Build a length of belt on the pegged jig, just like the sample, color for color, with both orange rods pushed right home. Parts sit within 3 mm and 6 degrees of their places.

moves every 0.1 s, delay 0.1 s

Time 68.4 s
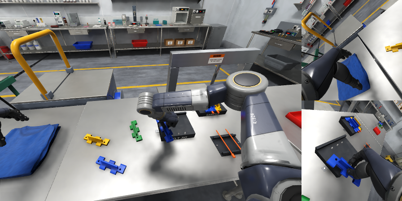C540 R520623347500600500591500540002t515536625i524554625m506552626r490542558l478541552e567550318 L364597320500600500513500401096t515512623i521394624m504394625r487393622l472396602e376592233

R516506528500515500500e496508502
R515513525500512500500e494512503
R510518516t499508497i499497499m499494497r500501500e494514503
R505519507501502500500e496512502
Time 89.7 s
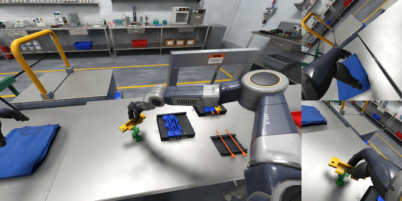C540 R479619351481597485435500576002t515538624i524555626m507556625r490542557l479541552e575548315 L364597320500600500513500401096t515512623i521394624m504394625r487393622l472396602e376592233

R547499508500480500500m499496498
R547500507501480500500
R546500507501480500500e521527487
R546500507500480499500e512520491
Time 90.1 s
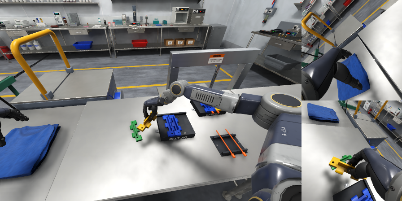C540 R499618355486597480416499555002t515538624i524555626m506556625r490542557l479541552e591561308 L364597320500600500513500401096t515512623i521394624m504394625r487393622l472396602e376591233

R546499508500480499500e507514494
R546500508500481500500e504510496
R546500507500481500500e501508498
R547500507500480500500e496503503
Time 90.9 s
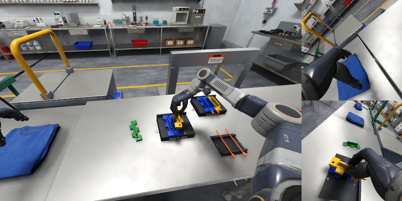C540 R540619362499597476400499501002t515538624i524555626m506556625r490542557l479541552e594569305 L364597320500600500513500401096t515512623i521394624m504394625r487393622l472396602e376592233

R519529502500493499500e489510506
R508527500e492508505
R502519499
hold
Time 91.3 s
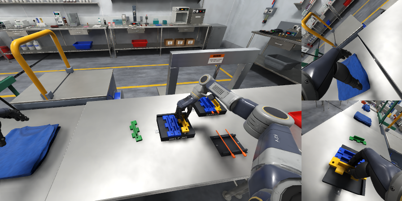C540 R547631363502597476400500492002t515538624i524555626m506556625r490542557l479541552e591574307 L364597320500600500513500401096t515512623i521394624m504394625r487393622l472396602e376592232

R500501499500500500500
Rt500506498
hold
R500499499500500501500
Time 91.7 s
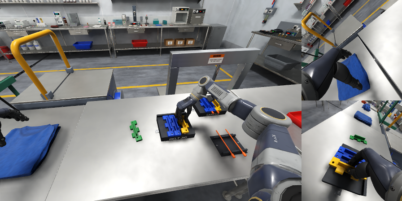C540 R547632363502597476400500492002t515538624i524555626m506556625r490542557l479541552e590575308 L364597320500600500513500401096t515512623i521394624m504394625r487393622l472396602e376592232

R499499499499499503500
R499500499498498504500
R499503499
R500505499
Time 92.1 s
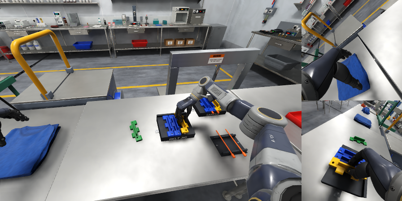C540 R546632363498597474401495490002t514538624i524555626m506556625r490542557l479541552e589576308 L364597320500600500513500401096t515512623i521394624m504394625r487393622l472396602e376592233

R501505499
R501506499
R501506499
R500505499
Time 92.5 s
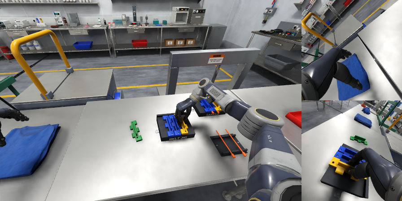C540 R546635363498597474401495490002t514538624i524555626m506556625r490542557l479541552e588577309 L364597320500600500513500401096t515512623i521394624m504394625r487393622l472396602e376592233

R500504498
hold
hold
hold
R501500499t500503499i500498499m500499499
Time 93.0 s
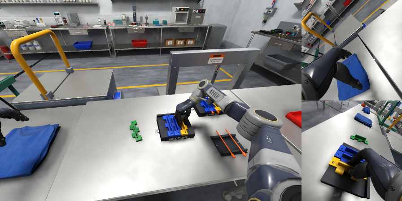C540 R546637363498597474401495490002t514538624i524555626m506555625r490542557l479541552e587578309 L364597320500600500513500401096t515512623i521394624m504394625r487393622l472396602e376592232

Rt500499500i500499500m500499500
R500500499t500499500i500502500m500502500
Rt500497500i500503500m500503500
Rt500497500i500504500m500505500
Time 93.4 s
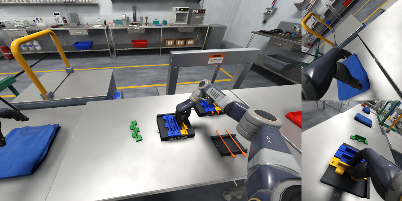C540 R546637363498597474401496490005t514536625i524556626m506556625r490542557l479541552e587578309 L364597320500600500513500401096t515512623i521394624m504394625r487393622l472396602e376592233

Rt500493500i500509500m500509501r500500502l500500502
Rt500492500i500510500m500514501l500500503
R500499499t501493500m500514501r500499506l500500503
R500491499i500503500m500510500l500500503
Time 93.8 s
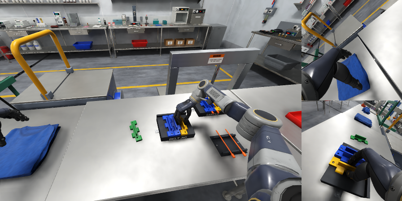C540 R546637363498597474401495490023t514529625i524566626m506567625r490542559l478541554e587578309 L364597320500600500513500401096t515512623i521394624m504394625r487393622l472396602e376592233

R500480499m501503500r500499505l501498503
R501472498m500498500r500500502l501498503
R501470498m500495500r500500502e504485500
R501480499m500495500e501488501
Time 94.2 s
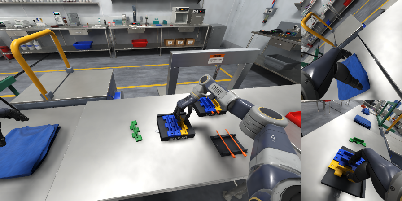C540 R546628363498597474401496490028t515526624i524567626m506571625r490541565l479539558e589575308 L364597320500600500513500401096t515512623i521394624m504394625r487393622l472396602e376592232

Rl500500501
R500500499
hold
hold
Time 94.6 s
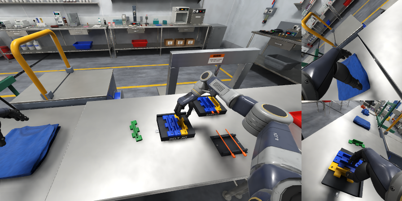C540 R546625363498597474401496490026t515526625i524567626m506567625r490541566l479539559e590572308 L364597320500600500513500401096t515512623i521394624m504394625r487393622l472396602e376592233

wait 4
Rt500499500i500502500
Rt500491502i499511502m499493496
R500499498t500478502i497524502m499481478
Rt500469499i494528499m499479463
Rt500472496i495526496m499488461
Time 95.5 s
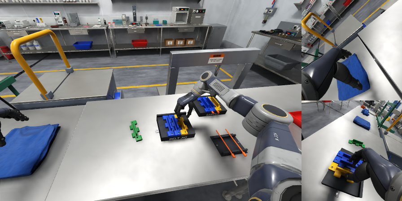C540 R546625363498597474401496490038t515516626i523580628m507557617r490541566l479539559e590572308 L364597320500600500513500401096t515512623i521394624m504394625r487393622l472396602e376592233

Rm501495473
Rt500492498i496507498m501499489
Rm501499495
hold
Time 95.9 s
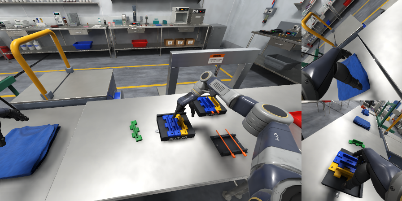C540 R546624363498597474401496490071t515489623i517606624m506544577r490541566l479539559e590572308 L364597320500600500513500401096t515512623i521394624m504394625r487393622l472396602e376592233

hold
hold
R513500491t500514502i500492502 L515503498500501500500
R526500483502500500500t500517502i500489502 L530506498500503500500
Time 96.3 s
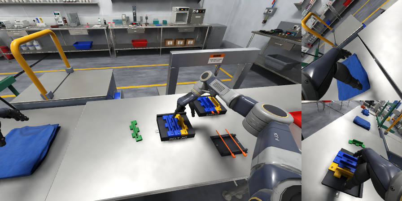C540 R546624363498597474401496490071t515488623i515605624m506544575r490541566l479539559e590572308 L364597320500600500513500401096t515512623i521394624m504394625r487393622l472396602e376592233

R538500477503500500500t500515501i500485501 L542508497500505500500
R543500473504500500500t500511500i500488500e534499469 L549510496500508500500e507513499
R545500471505500500500t500511500i500490500e533498466 L552512496500509500500e507513500
R545500470505499500500t500513500i500489500e530499464 L552512497500510500500e507513503
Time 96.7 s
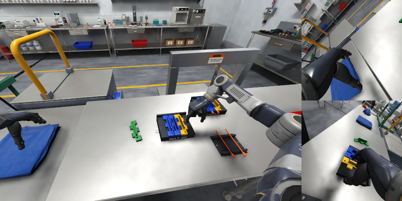C540 R562625353499598479401497490043t515508625i515588626m506544575r490541566l479539559e603573297 L383602319499600500504500400096t515512623i521394624m504394625r487393622l472396602e378597232

R545500470504499500500t500511500i500489500e525501465 L552512497500510499500e507513506
R545500471504499500500t500509500i500489500e522501465 L552512497500510499500e507512508
R546501471504499500500t500504500i500492500e519500465 L551512497500510500500e507511509
R546500471505500499500t500503499i500495499m500500499r500500499l500500499e516499465 L551512497500510500500e507509511
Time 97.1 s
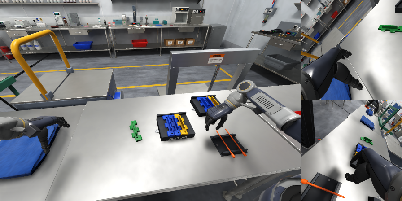C540 R582625341499599486401497488023t515521625i515574626m506544575r490541566l479539559e615573281 L405607318500600500489500401096t515512623i521394624m504394625r487393622l472396602e381603234

R545500471505500499500t500502500i500496500m499500500r500499500l501500500e513499466 L552512496500509499500e507509513
R545501471504499500500t500501500i500497500m499500500l501500500e510499469 L552512496500509499500
R545502471504499500500t500505499i500493499m500500498r500500498l500500499e508499472 L551512497500510500500
R543506472505499499500t500501500i500498500m501500500r499500500l500500501e506501472 L551512497500510500500
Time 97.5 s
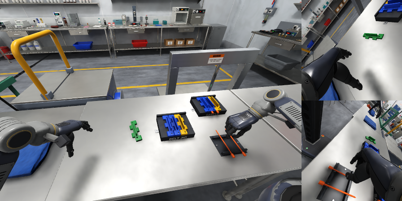C540 R602626328499600494401498488018t515523625i515569626m506543574r490540566l479539559e621573265 L428613317500600500475500403096t515512623i521394624m504394625r487393622l472396602e384607239

R536515476504500499500t500505499i500495499m500500499r500500499l500500499 L551512496500510499500
R527523482503500500500t500500501i499502500m500500501r500500501l500500501 L551512496500510499500
R515525490502499500500m500500501 L551512497500509500500
R506521495t500499500 L550512497500509500500
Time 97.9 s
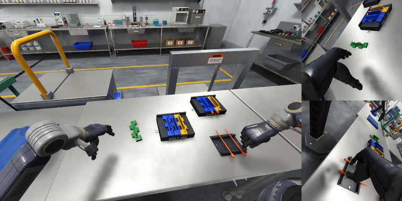C540 R616634320499600500401499487014t515526624i515566625m506543573r490540565l479539559e622576255 L451618316500600500460500408096t515512623i521394624m504394625r487393622l472396602e388610250

R501512498 L550512496500510499500e515502530
R499503499 L549513496500510499500e517501529
L545515496501508500500e519503525
L538516497501506500500e518506519
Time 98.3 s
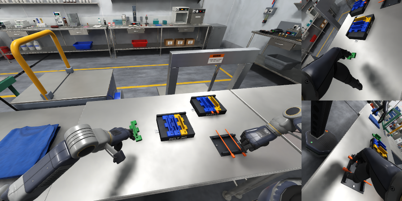C540 R617638319500600500401500487015t515526624i515568625m506543574r490540566l479539560e622579255 L473624314500600499448499415096t515512623i521394624m504394625r487393622l472396602e395611263

L526517497500504499500e513507508
L514516498500502499500
L505510499
hold
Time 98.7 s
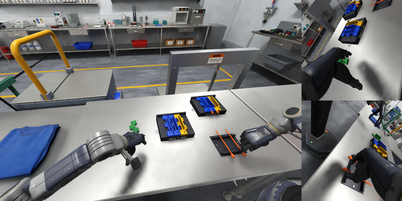C540 R617638319500600500401500487015t515526624i515568625m506543574r490540566l479539560e621579255 L483631313500600499443499418096t515512623i521394624m504394625r487393622l472396602e401613267

hold
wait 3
L498499498
R498499499
hold
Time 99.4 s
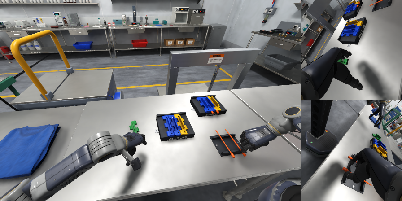C540 R617638319500600500401500487015t515526624i515568625m506543574r490540566l479539560e621579255 L483631314500600500443500418096t515512623i521394624m504394625r487393622l472396602e401614267

hold
hold
R500506500501501500500t500501500
R500513500t500506499i501495499m500500499r500500499l500500499e499504501
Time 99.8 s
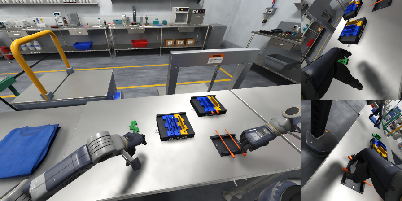C540 R617639319500600500401500487015t515526624i515568625m506543574r490540566l479539560e621579255 L483631313500600500443500418096t515512623i521394624m504394625r487393622l472396602e401614267

R499515499t500501500i501500500m499500500r500500501l501500500
R499512499t501504499i501496499m500500499r500500499l500500499
R499510499t500499501i499500501m500500501r500500501l500500501
R499508499t500502500i500499500m500501500r500501500l501500500
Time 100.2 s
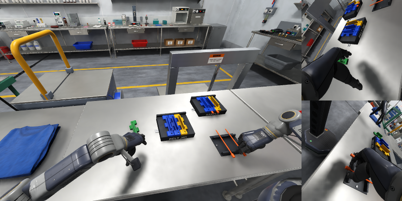C540 R617645319500600500401500487010t515529623i516565624m506543573r490540565l479539559e621581255 L483631313500600500443500418096t515512623i521394624m504394625r487393622l472396602e401614267

R499504499t500506499i500494499m500500498r500501498l500500498
Rt500499500i499500500m500500501r499500500l501500500
Ri499502501m500500501r500500501l500500501
hold
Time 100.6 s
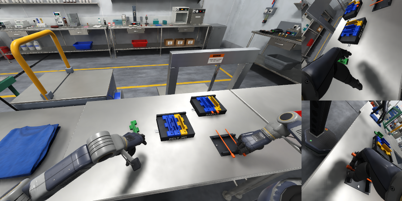C540 R617646319500600500401500487007t515531624i515564625m506543573r490540565l479539559e621582256 L483631313500600500443500418096t515512623i521394624m504394625r487393622l472396602e401614267

hold
hold
hold
hold
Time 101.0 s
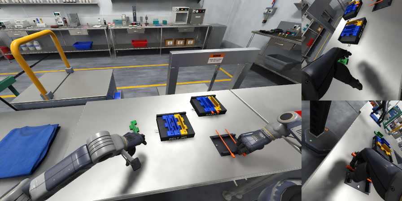C540 R617646319500600501401500487011t515528624i515566626m506543574r490541566l479539560e621582256 L483631313500600500443500418096t515512623i521394624m504394625r487393622l472396602e401614267

Rt503503501i502497500
Ri502494499
Rt503504501i502494499
Rt502505500i502494499
Ri502494498
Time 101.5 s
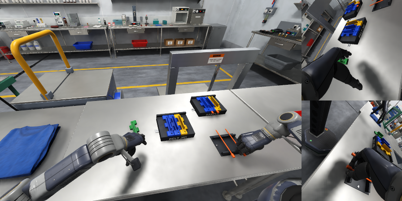C540 R617646319500600501401500487005t518532625i517560625m506544574r490541566l479539560e621582256 L483631313500600500443500418096t515512623i521394624m504394625r487393622l472396602e401614267

Ri501494498
Rt500503499i501494498
Rt500504499i501494498
Rt499505499
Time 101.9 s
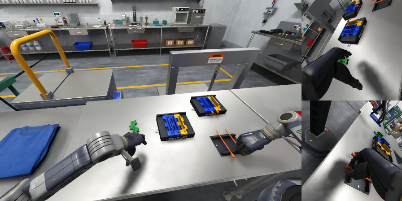C540 R617646319500600501401500487002t519533625i519557624m506544574r490541566l479539560e621582256 L483631313500600500443500418096t515512623i521394624m504394625r487393622l472396602e401614267

Rt500506498i501494498
Rt501507498
Rt502507498
R499497498
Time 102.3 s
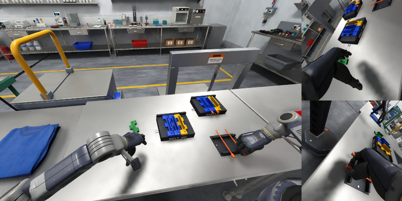C540 R617646319500600501401500487002t520533625i520556624m506544574r490541566l479539560e621582256 L483631313500600500443500418096t515512623i521394624m504394625r487393622l472396602e401614267

R496486498
R490476497
R474481492501500500500e503493484
R459491488502500500500e501501477
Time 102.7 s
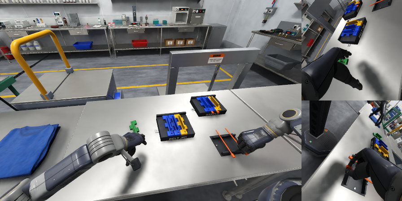C540 R614640319500600501401500487002t520533625i520556624m506544574r490541566l479539560e621580254 L483631313500600500443500418096t515512623i521394624m504394625r487393622l472396602e401614267

R451497485e499507476
R449499485501501500500e498509480
R449499485502501501500e498507483
R449499485502500501500
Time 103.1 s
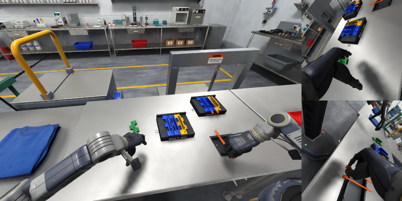C540 R593639313501600503401501488002t520533625i520556624m506544574r490541566l479539560e621582244 L483631313500600500443500418096t515512623i521394624m504394625r487393622l472396602e401614267

R449500485502500501500
R449500485e497508493
R449499485501500501500e498506497
R449499485502500501500e497507500
